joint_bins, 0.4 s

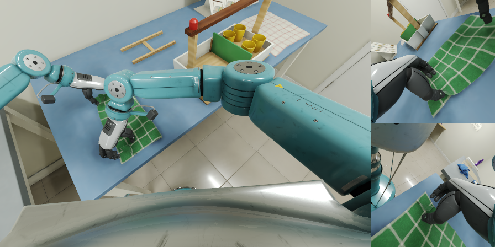R joints 79 -13 -93 69 104 -64 -62, 320 186 28, 1 0 -100, -72 69 0, 50, tips 15 14 124, 21 79 125, 4 79 125. L joints 59 54 -56 85 96 -63 -52, 524 279 27, 0 1 -100, -36 93 0, 50, tips 15 -14 125, 21 -79 125, 4 -79 125. Torso joints 278. Base. Camera 144 -5 494, 47 -4 -88, -8 -100 0

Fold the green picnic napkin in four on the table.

128 125 127 130 126 130 133 134 128 128 128 128 128 128 128 128 128 127 133 131 126 133 125 121 133 128 128 128 128 128 128 128 128 128 128 128 128 128
